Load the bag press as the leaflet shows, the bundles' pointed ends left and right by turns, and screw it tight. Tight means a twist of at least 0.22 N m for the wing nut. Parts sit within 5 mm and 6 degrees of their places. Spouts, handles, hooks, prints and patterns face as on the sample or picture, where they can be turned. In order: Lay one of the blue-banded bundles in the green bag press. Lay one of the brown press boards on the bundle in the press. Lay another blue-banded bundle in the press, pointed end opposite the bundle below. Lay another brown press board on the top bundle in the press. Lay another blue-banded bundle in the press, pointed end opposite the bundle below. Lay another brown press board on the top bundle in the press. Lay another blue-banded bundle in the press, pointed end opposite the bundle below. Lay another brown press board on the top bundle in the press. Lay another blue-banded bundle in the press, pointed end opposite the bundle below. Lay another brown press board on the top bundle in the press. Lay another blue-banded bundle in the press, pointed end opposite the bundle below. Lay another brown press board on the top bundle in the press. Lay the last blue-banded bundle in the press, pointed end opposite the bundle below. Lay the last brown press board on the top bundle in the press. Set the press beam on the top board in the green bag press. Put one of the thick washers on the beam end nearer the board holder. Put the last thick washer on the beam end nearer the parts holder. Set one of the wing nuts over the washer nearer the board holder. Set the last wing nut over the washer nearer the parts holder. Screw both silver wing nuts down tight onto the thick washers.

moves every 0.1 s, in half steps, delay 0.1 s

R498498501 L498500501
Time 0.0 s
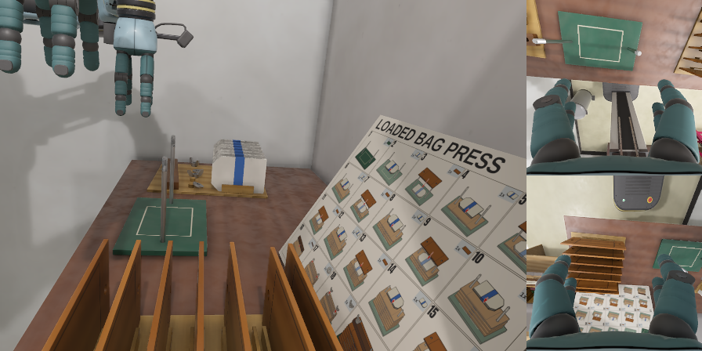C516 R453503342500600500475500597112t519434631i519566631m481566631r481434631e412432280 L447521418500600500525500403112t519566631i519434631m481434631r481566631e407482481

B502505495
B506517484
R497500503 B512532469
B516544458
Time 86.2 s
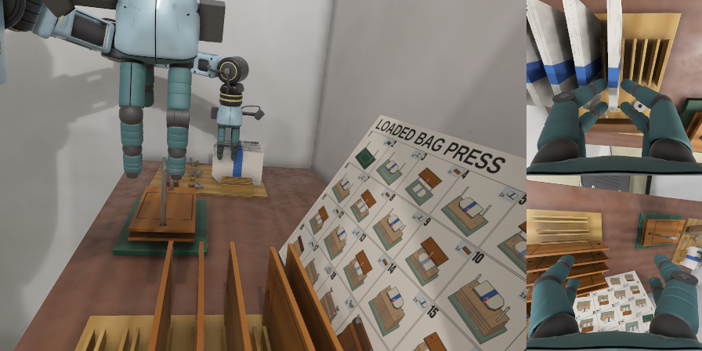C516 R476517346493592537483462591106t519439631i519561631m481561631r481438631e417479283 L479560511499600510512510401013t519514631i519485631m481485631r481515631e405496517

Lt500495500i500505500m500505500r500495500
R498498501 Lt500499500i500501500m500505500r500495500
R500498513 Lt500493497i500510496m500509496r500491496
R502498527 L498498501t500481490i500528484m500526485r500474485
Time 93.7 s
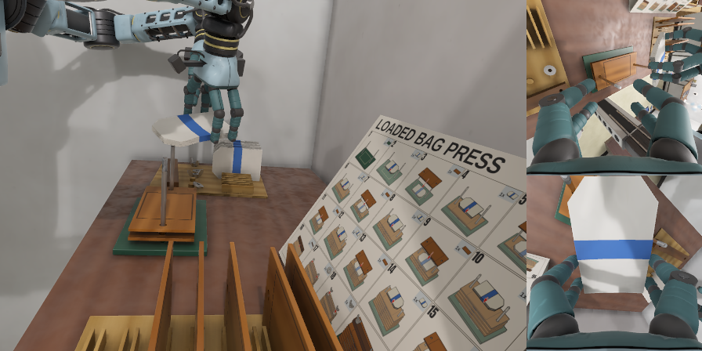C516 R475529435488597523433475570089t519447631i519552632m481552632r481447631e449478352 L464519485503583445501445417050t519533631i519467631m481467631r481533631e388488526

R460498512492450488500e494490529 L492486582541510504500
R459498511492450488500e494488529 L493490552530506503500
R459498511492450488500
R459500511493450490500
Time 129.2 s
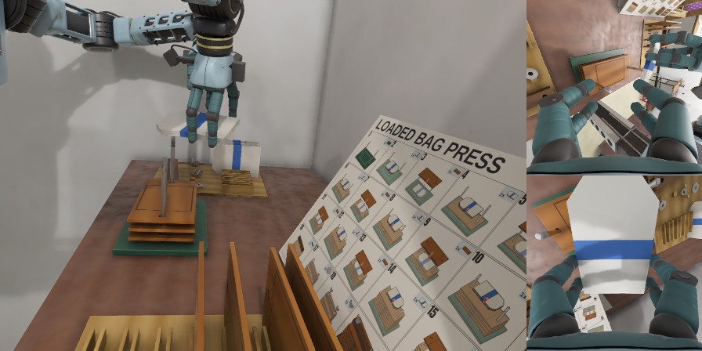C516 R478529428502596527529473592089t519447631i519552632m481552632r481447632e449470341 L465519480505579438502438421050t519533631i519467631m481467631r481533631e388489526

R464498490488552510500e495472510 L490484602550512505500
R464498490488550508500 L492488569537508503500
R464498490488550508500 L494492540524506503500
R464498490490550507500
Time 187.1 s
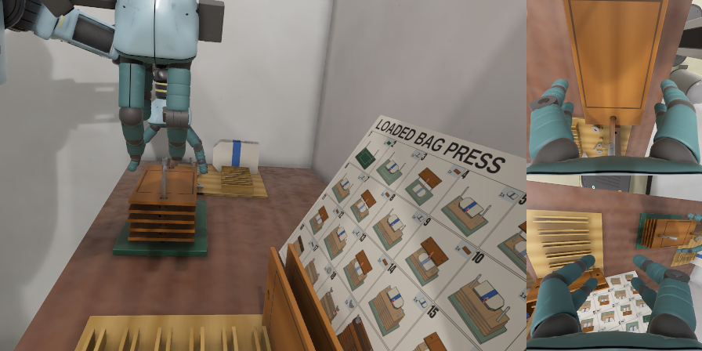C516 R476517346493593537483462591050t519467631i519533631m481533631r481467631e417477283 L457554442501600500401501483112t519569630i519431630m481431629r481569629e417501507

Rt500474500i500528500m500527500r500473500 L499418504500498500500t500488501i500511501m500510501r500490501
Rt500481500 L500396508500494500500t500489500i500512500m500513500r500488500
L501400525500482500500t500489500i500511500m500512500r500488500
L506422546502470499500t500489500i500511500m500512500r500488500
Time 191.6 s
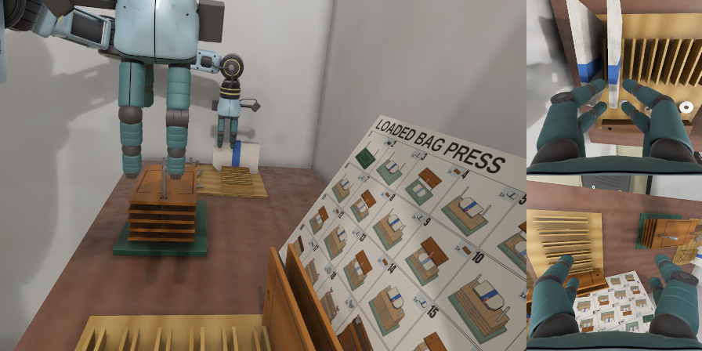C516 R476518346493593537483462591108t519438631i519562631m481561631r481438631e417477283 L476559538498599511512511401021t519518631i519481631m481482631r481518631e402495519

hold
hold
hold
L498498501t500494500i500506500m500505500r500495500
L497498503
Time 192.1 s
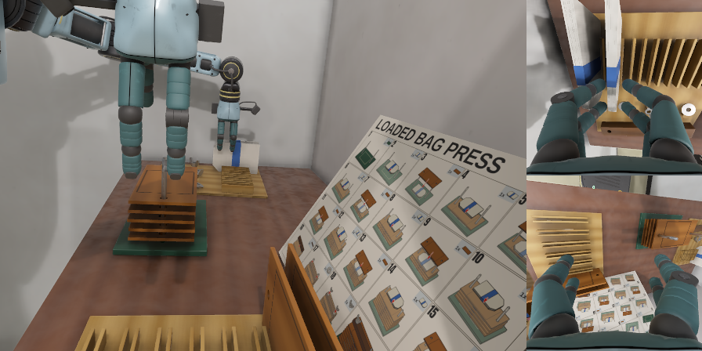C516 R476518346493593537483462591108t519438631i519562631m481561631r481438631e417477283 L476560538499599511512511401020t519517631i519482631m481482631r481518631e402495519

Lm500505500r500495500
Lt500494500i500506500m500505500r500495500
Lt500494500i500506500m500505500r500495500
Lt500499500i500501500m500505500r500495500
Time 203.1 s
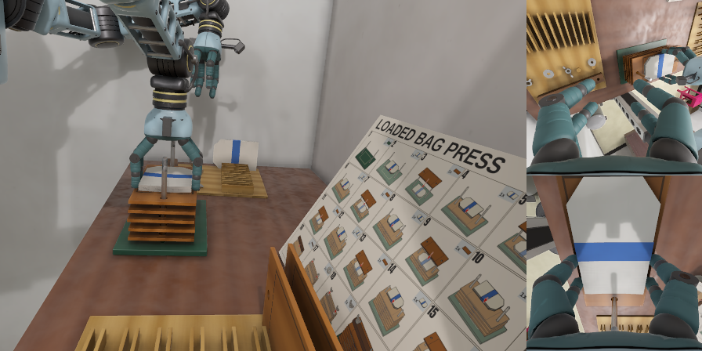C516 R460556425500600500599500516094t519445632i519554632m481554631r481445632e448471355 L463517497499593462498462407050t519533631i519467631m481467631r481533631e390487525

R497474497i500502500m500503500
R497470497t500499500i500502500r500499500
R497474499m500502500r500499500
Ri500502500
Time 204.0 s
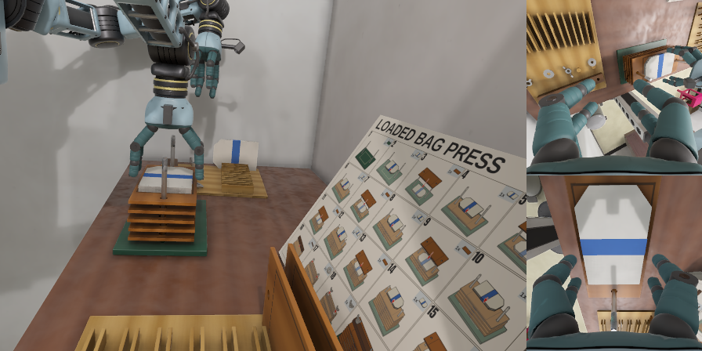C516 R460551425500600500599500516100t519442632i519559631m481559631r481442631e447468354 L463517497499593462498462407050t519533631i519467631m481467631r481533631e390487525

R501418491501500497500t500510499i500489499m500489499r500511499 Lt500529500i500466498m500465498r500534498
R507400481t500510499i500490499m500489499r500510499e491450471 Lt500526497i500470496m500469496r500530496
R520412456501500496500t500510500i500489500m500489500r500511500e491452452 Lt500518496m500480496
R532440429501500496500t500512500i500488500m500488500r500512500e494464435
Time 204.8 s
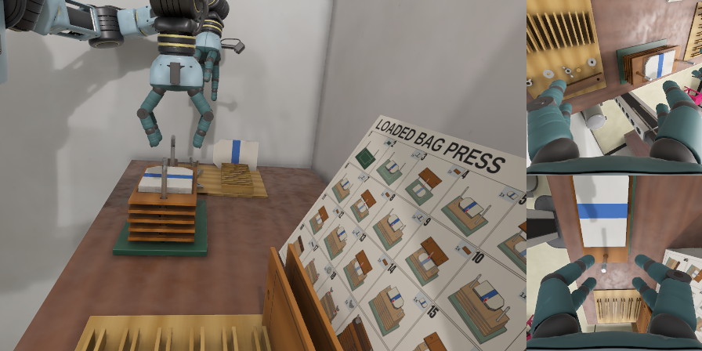C516 R469533408504600501599496516046t519470631i519532631m481531631r481468631e445459333 L463517497499593462498462408112t519571628i519429628m481429628r481571628e390487525

R567500364500500494500t500512500i500488500m500488500r500512500e479506398
R568500363500500492500t500506500i500489500m500493500r500507500e474508403
R568500362500500492500t500504500i500495500m500495500r500505500e471512408
R568500362500500492500t500502499i500498499r500503499e469516415
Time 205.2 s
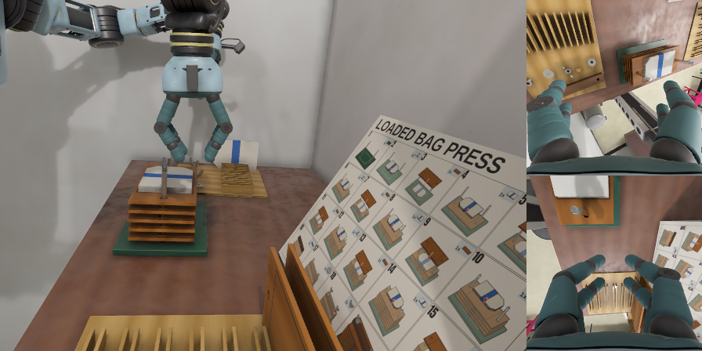C516 R480533386508600502598492516021t519482631i519519631m481520631r481480631e441460316 L463517497499593462498462408112t519572628i519429628m481429628r481571628e390487525

R568502362500500492500t500506498i500494498m500493498r500508498e467518422
R568506363500500492500t500502499i500497499m500498499r500503499e468522432
R568512363500500492500t500504499i500492498m500494498r500506498e469522441
R567520364500500494500t500498501i500501501m500501501r500499501
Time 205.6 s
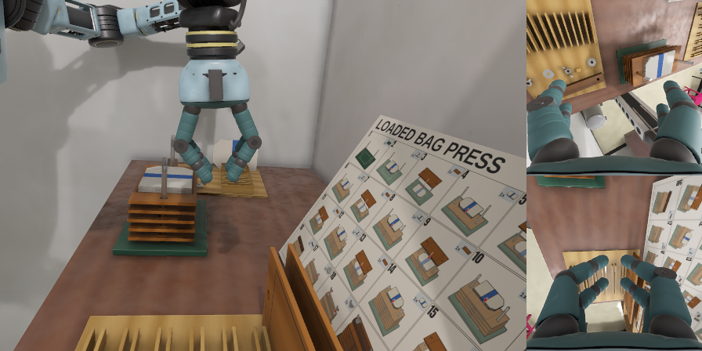C516 R492534364512599503598488516013t519486630i519515630m481516630r481485630e436463304 L463517497499593462498462407112t519572628i519429628m481429628r481571628e390487525

R567526366500500494500
R567530364500500492500
R567532366500500492500
R566532368500500492500e490526482
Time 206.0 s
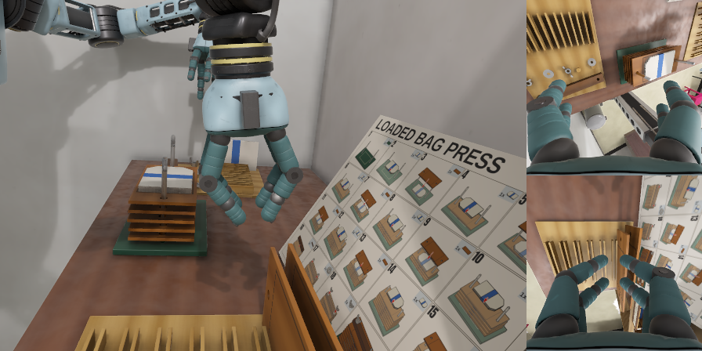C516 R503538342515599503597484516016t519484631i519516631m481516631r481484631e432468297 L463517497499593462498462407112t519572628i519429628m481429628r481571628e390487525

R558532383500500492500
R548532405
R530528436
R516522466
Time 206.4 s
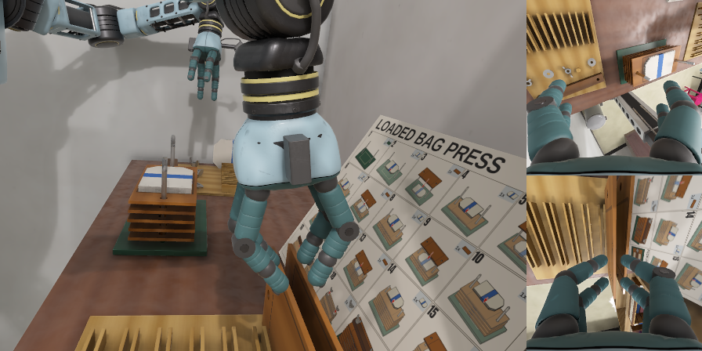C516 R512543324519598504597481516016t519484631i519516631m481516631r481484631e432472296 L463517497499593462498462407112t519572628i519429628m481429628r481571628e390487525

R506514486
R501506496499500498500
hold
hold
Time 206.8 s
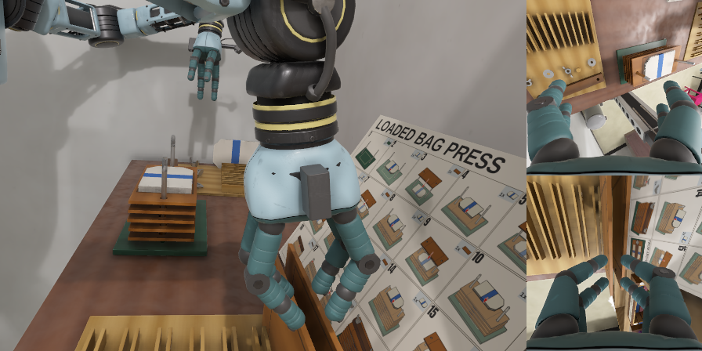C516 R514546321519598503597480516016t519484631i519516631m481516631r481484631e432473296 L463517497499593462498462407112t519572628i519429628m481429628r481571628e390487525

hold
hold
hold
R499500503
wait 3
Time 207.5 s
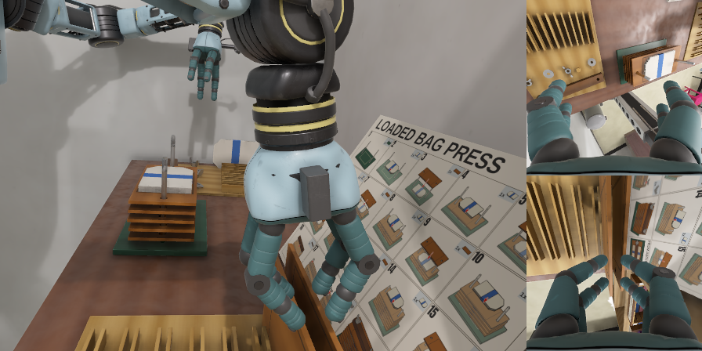C516 R514546322520598503597480516016t519484631i519516631m481516631r481484631e432473296 L463517497499593462498462407112t519572628i519429628m481429628r481571628e390487525

hold
R496508499501500497500
R494520500
R492540500501500496500
R494552500501502496500
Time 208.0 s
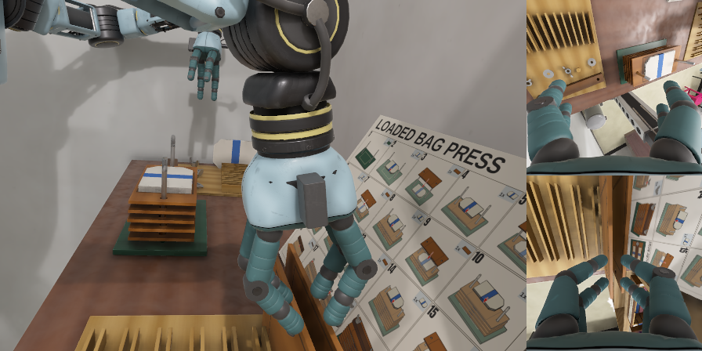C516 R514549322521598504596479516016t519484631i519516631m481516631r481484631e432474296 L463517497499593462498462407112t519572628i519429628m481429628r481571628e390487525

R496550501
R498540501
R498524501
hold
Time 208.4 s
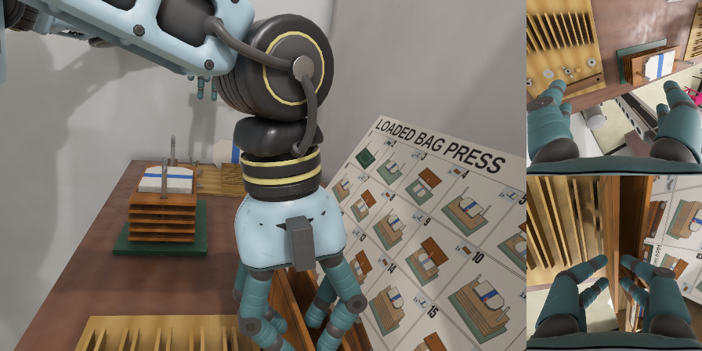C516 R513556322522597504596478516016t519484631i519516631m481516631r481484631e432477296 L463517497499593462498462407112t519572628i519429628m481429628r481571628e390487525

hold
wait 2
R500498500t500504500i500495500m500495500r500505500
R504498501
Rt500505500i500495500m500495500r500505500
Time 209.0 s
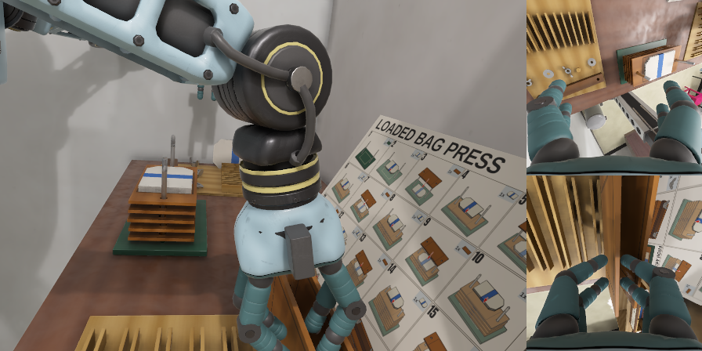C516 R514556322522597504596478516013t519485631i519515631m481515631r481486631e433478296 L463517497499593462498462407112t519572628i519429628m481429628r481571628e390487525

Rt500505500i500495500m500495500r500505500
Rt500505500i500495500m500495500r500505500
Rt500505500i500495500m500495500r500505500
Rt500505498i500492497m500492497r500508497
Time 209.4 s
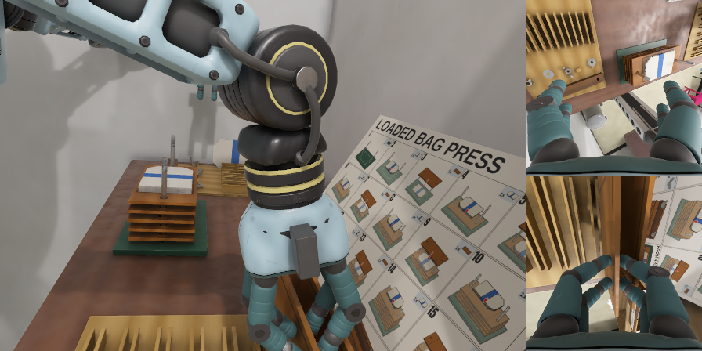C516 R514556322522597504596478516004t519490631i519510632m481510632r481490631e433478297 L463517497499593462498462407112t519572628i519429628m481429628r481571628e390487525

R497498499t500516491i500474485m500474485r500525485
R497490499t500526482i500461469m500461469r500538470
R497474499t500529479i500459464m500459464r500541464
R496440499t500528481m500460465r500540465e494476495
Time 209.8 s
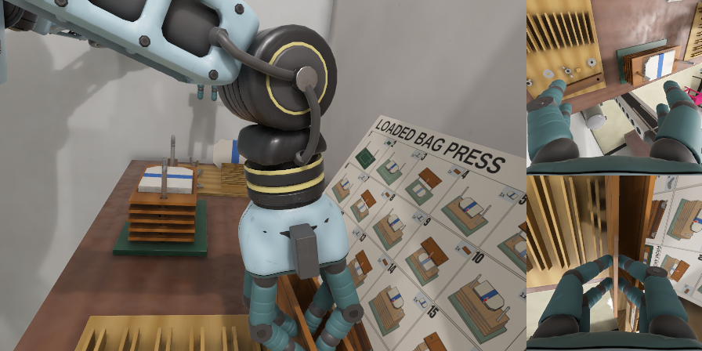C516 R514556322522597504596478516000t519493630i519508631m481508630r481493630e433477296 L463517497499593462498462407112t519572628i519429628m481429628r481571628e390487525

R494408500t500527481e487462492
R493380498502498499500e484454490
R492368500503496497500e479454488
R490366507510486493500 L497500499
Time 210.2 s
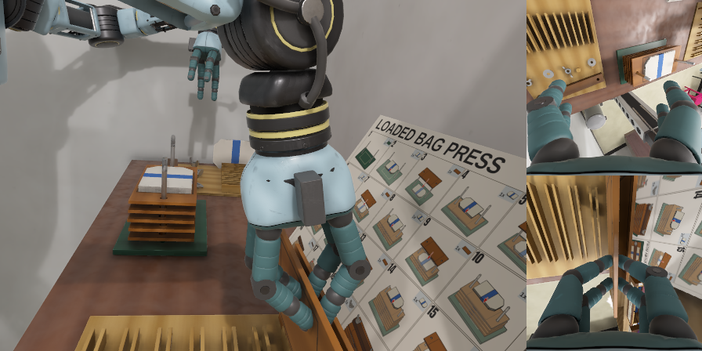C516 R514542322522597504596477516000t519493630i519508630m481508630r481493630e430471294 L463517497499593462498462407112t519572628i519429628m481429628r481571628e390487525

R485372519517478486500 L498500492
R480400538521470481500 L500498473
R475432556524466478500 L503498449
R471466576526464477500 L507498420
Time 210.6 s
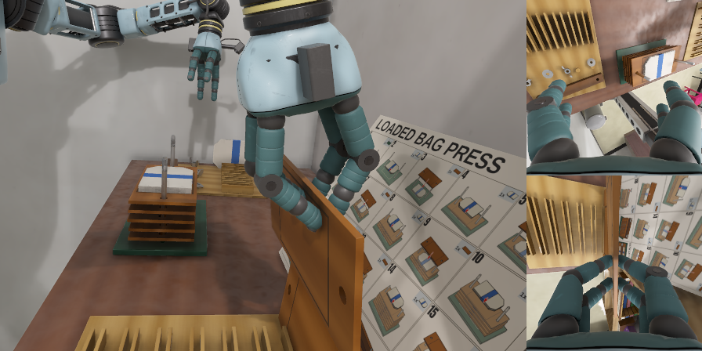C516 R512522326529594516591468525000t519493630i519508630m481508630r481493630e423468289 L463517495499593462498462407112t519572628i519429628m481429628r481571628e391487525

R470486587528462477500 L508498399e536508487
R468496594528462477500 L510496386e543504484
R467500596530462476500 L511496379e550506480
R465500597530462476500e488520487 L508496378e557512476
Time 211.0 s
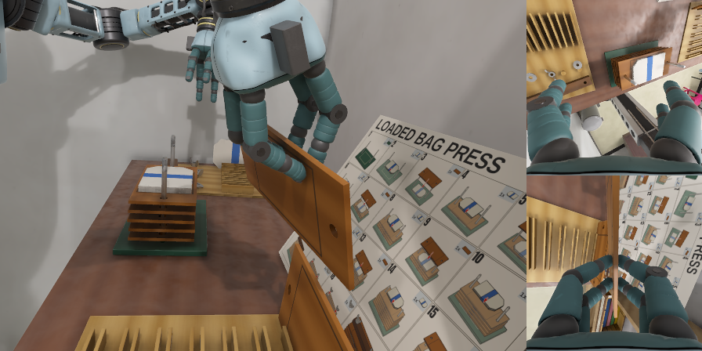C516 R508520340536587535580452537000t519493630i519508630m481508630r481493630e419471285 L465517479499593463498463407112t519572628i519429628m481429628r481571628e397488523

R466500599530462476500 L508496378
R468500598528464477500 L509496380
R468502598528464477500 L511496379
R468502600528464477500 L511496379
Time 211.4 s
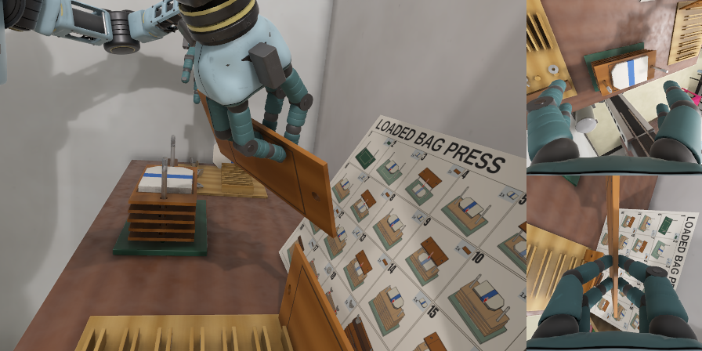C516 R503519357537575555564436543000t519493630i519508630m481508630r481493630e418474284 L467517460499593463498463407112t519572628i519429628m481429628r481571628e407490517

R468504598530462476500 L511498379
R468502600530462474500 L511498379
R468504600530462474500e526534517 L509496380499500498500
R468508600530462474500e530538522 L509496386
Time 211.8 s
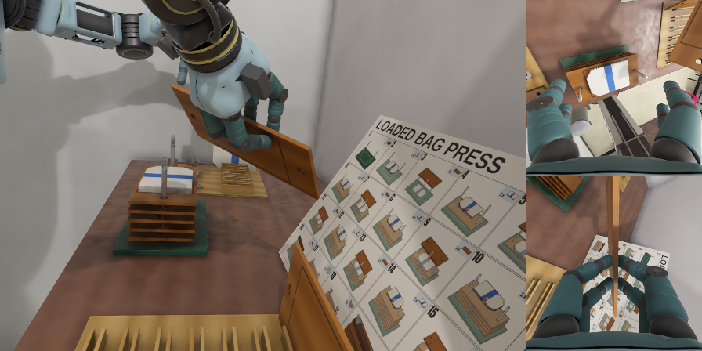C516 R498520373532560573545422544000t519493630i519508630m481508630r481493630e421479286 L469517440499593463498463407112t519572628i519429628m481429628r481571628e419492508

R468512600530462476500 L508496397
R468520600528464477500t500526482 L503498424
R470524599528464477500 L502502451
R472528597528464477500 L500512473
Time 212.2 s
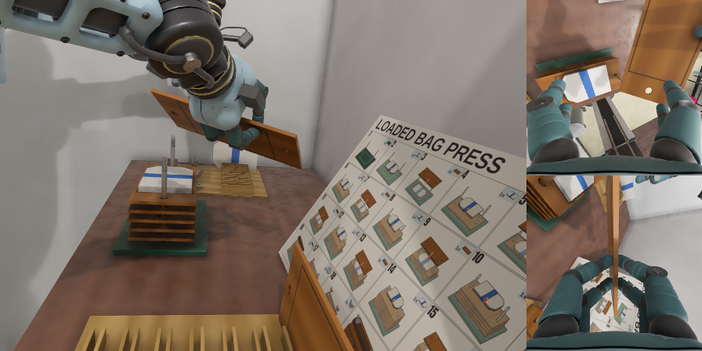C516 R493521389522544587525411539000t519493630i519507630m481508630r481493630e426487290 L471516424499593463498463407112t519572628i519429628m481429628r481571628e426492500

R473526588530464476500e529602554 L498526482
R478522570528466477500e519602553 L498546480
R484516549525470480500e509594550 L497562476
R490510528517480486500e503566537 L497560476
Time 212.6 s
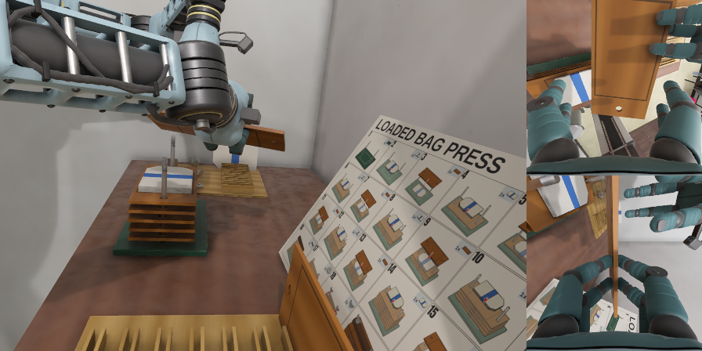C516 R489525403508528596506404528000t519493630i519507630m481508630r481493630e430502298 L471521420499593463498463407112t519572628i519429628m481429628r481571628e427494498

Re501540523 L496546480
L496528489
hold
hold
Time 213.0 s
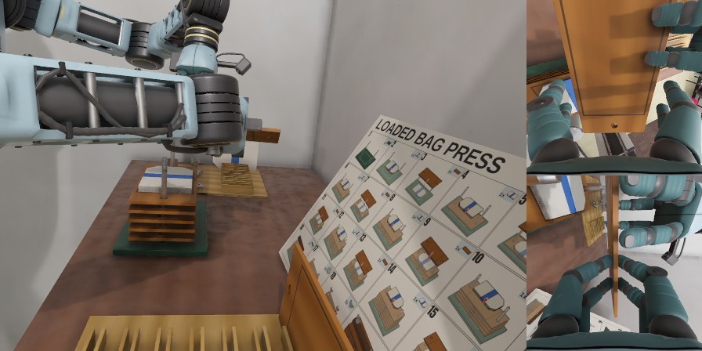C516 R489526405503523597500403523000t519493630i519507630m481508630r481493630e430507300 L471529417499593463498463407112t519572628i519429628m481429628r481571628e427497497

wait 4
L496498501
hold
hold
hold
L498500501502500499500
L498498501504500499500
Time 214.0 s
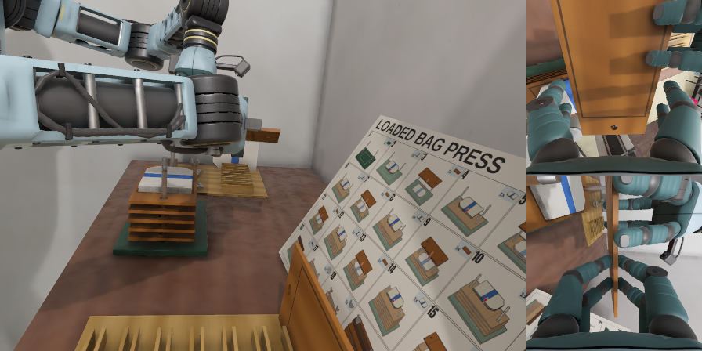C516 R489526406503523597500403523000t519493630i519507630m481508630r481493630e430507301 L471529417499593463498463407112t519572628i519429628m481429628r481571628e427497497

L498498501506500498500
L496498501506500498500
L496498501
hold
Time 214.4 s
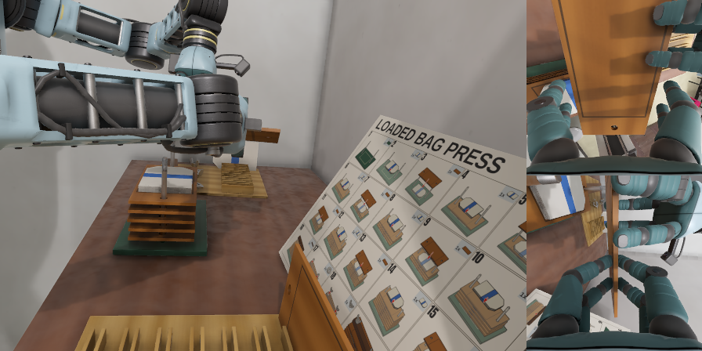C516 R489526405503522597500403523000t519493630i519507630m481508630r481493630e430507301 L471529417500594465498465406112t519572628i519429628m481429628r481571628e427496497

hold
Lt500489503i500510503m500512503r500489503
hold
hold
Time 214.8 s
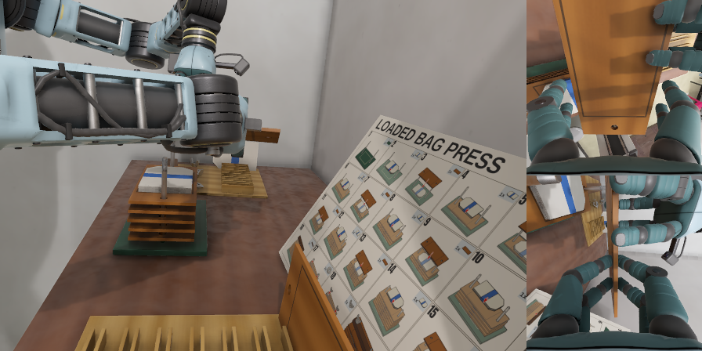C516 R489526406503523597500403523000t519493630i519507630m481508630r481493630e430507301 L471529417500594466498466406112t519564630i519434630m481435630r481565630e427496497

Lt500494501i500508501m500508501r500492501
Lt500494502i500507502m500507502r500493502
Lt500489503i500515504m500516504r500485504
Rt500526483m500460464 Lt500483504i500523505m500524505r500476505
Li500524504m500525504r500475504
Lr500476504
Lm500525504
Lt500484503
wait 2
R497500499t500514493i500476486m500476486r500524486
Rt500501500i500501500m500499500r500499500
Rt500498500i500502500m500502500r500498500
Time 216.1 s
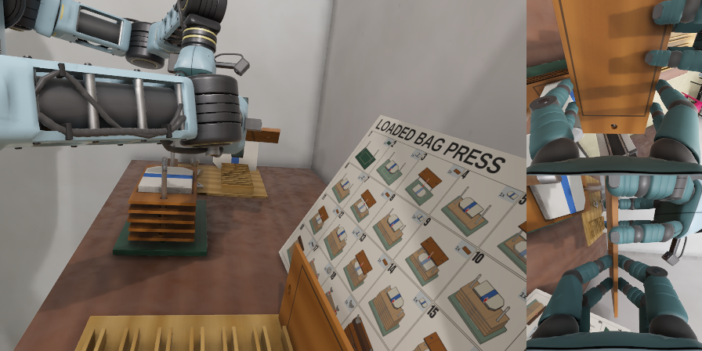C516 R489526406503523597500403523000t519492630i519508630m481508630r481492630e430507301 L471529417500594466498466406107t519561631i519439631m481439631r481561631e427496497

Rt500496500i500504500m500504500r500496500
Rt500489500i500511500m500511500r500489500
R497500499t500474500i500525499m500526499r500474499
R498498492t500479501i500521500m500522500r500478500 L498498501
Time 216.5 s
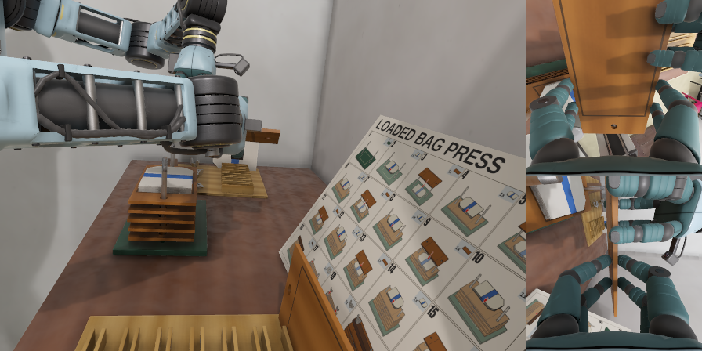C516 R489526405503522597500403522014t519485630i519515631m481515631r481485631e430507300 L471529418500594466498466406107t519561631i519439631m481439631r481561631e427496497

R498494480t500487500m500515500r500485500
R495488458t500497500m500505500r500495500 L497498503502502499500
R495484437496498499500 L494498506502504499500
R489482424483496499500 L491498511505516496500
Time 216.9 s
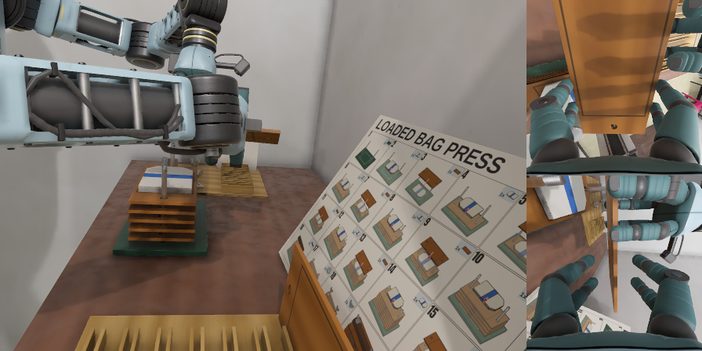C516 R489525401503522597500403522049t519467631i519532631m481533631r481467631e428506297 L471529418500594466497466406107t519561631i519439631m481439631r481561631e427496497

R486482421470494497500 L487498519506530494500
R481482418459492496500 L483498526508540493500
R477482413453490496500e484432463 L480498531510546493500
R475482407449490497500 L479498534510548493500
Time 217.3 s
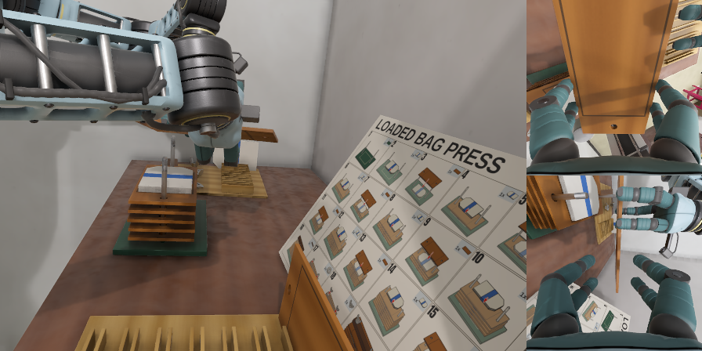C516 R486523388501538593498407538049t519467631i519533631m481533631r481467631e424498290 L469529421498595470481470407107t519561631i519439631m481439631r481561631e427495498

R475482405449488497500 L479498534510550493500
R474482403449488497500 L477498534510550493500
R475482405449488497500 L477498534512550490500
R473482406447490498500 L479498534512548490500
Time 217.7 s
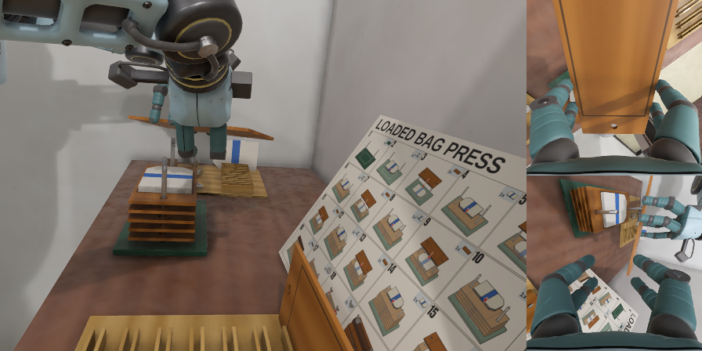C516 R482521373496561579493421561049t519467631i519533631m481533631r481467631e420489286 L466529426494597476455476414107t519561631i519439631m481439631r481561631e425494500

R473484406446490496500 L479498534512548490500
R473484406446490496500 L479498534510550493500
R476484409449488497500 L477500534510550493500
R478484421451490498500 L477502534510550493500
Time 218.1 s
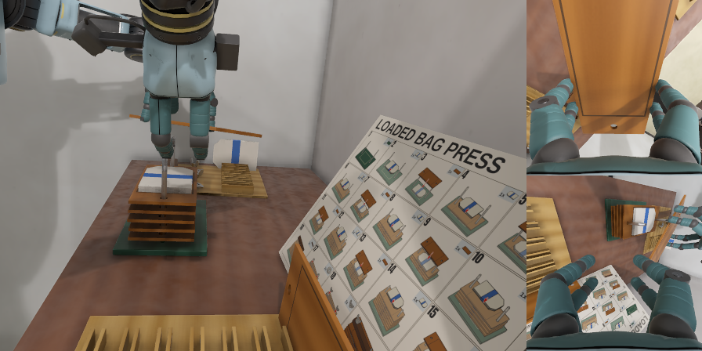C516 R478519357494581558488442580049t519467631i519533631m481533631r481467631e417484283 L463529432494599484432484429107t519561631i519439631m481439631r481561631e424493502

R483488438456490499500 L477506534510548493500
R488492462468494499500 L478512536510548493500
R492496481 L479520534510548493500
L480526531512550492500
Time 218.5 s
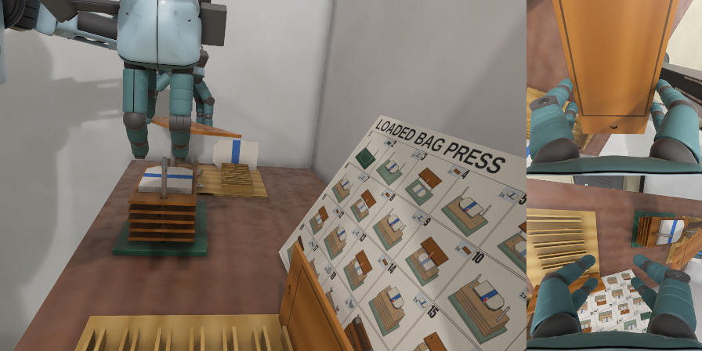C516 R476518347493592539483460590049t519467631i519533631m481533631r481467631e418482283 L459530437495599491414491449107t519561631i519439631m481439631r481561631e421493505

L481530527512550490500
L485530519510546493500
R498498501 L489528512508542493500
R498498501499500498500 L494522506507528496500
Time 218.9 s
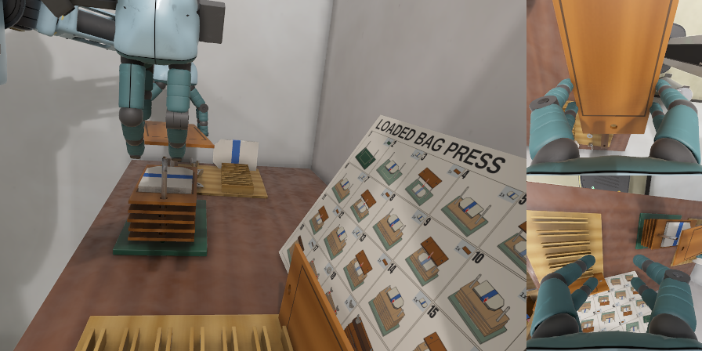C516 R476518346492592537483462591049t519467631i519533631m481533631r481467631e418482283 L457535442498600498403498474107t519561631i519439631m481439631r481561631e419494507

L497516503503516497500
L498508501
hold
hold
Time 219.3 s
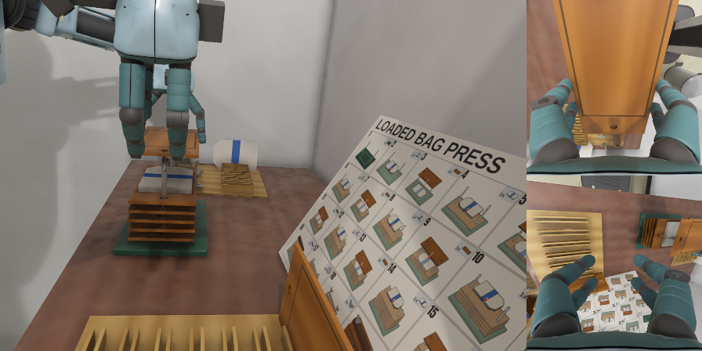C516 R476517346493593537483462591049t519467631i519533631m481533631r481467631e417482283 L457538442500600500401500484107t519561631i519439631m481439631r481561631e419494507

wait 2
L497500503
L497504503
L497508503
L498516501
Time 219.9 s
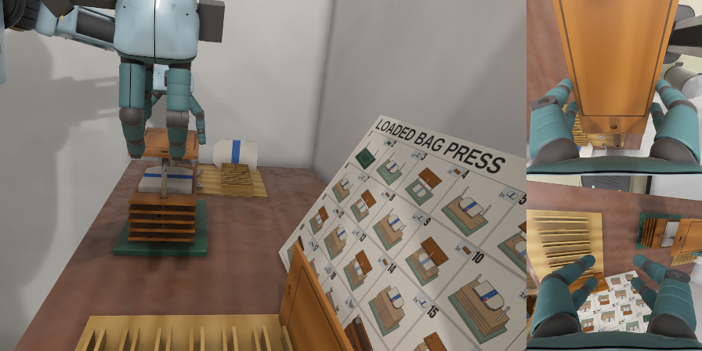C516 R476517346493593537483462591049t519467631i519533631m481533631r481467631e417482283 L457538442500600500401500484107t519561631i519439631m481439631r481561631e419494507

L498522501
L498538501
L498554501
L498566501
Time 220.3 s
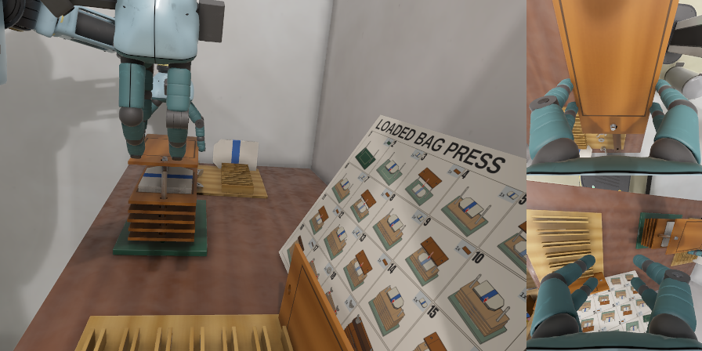C516 R476517346493593537483462591049t519467631i519533631m481533631r481467631e417482283 L457544442500600500401500484107t519561631i519439631m481439631r481561631e418497507

L496570501
L496556501
L496536501
L498518501
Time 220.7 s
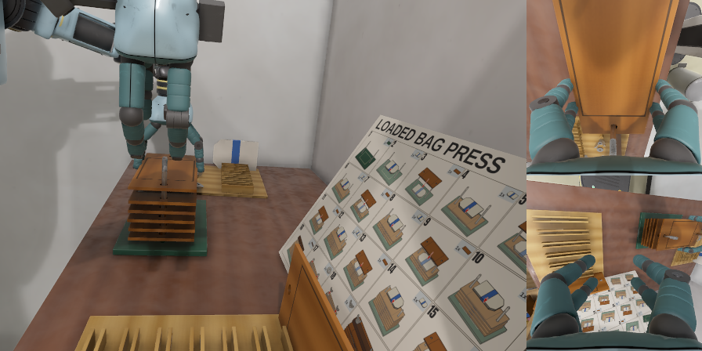C516 R476517346493593537483462591049t519467631i519533631m481533631r481467631e417482283 L457554442500600501401500484107t519561631i519439631m481439631r481561631e417500507

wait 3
L498498501t500492502i500512503m500512503r500489503
Lt500501500i500501500m500501500r500501500
Lt500502500i500498500m500498500r500502500
L498496501t500504500i500496500m500496500r500504500
L496490501t500507498i500492498m500493498r500507498
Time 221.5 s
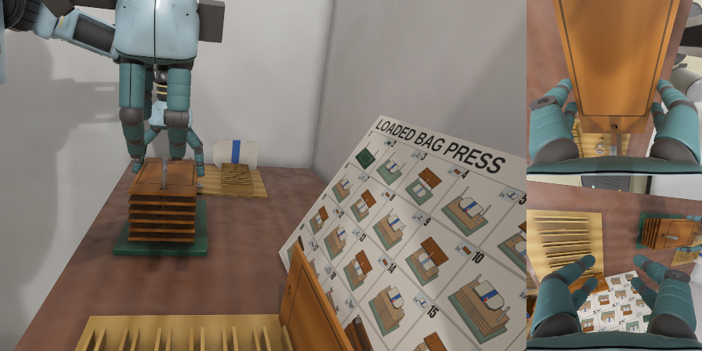C516 R476518346493593537483462591049t519467631i519533631m481533631r481467631e418482283 L457555442500600500401500484111t519564630i519437631m481437631r481564631e417500507

L496482501t500506499m500494499
L498474501t500503499i500497499m500496499r500503499
L498470501m500499500
L499476503
